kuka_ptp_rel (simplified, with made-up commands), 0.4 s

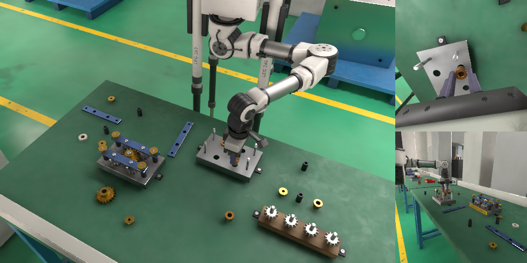R joints -80 97 87 118 82 89 61, 640 149 68, 0 0 -100, 99 -16 0, 27. Torso joints 622. Base. Camera 1297 241 887, -65 -22 -73, -31 95 -1

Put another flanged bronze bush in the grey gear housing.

PTP_REL {A1 0.00, A2 -0.20, A3 0.38, A4 0.06, A5 0.35, A6 -0.24, A7 -0.02}
GRIP(16.8)
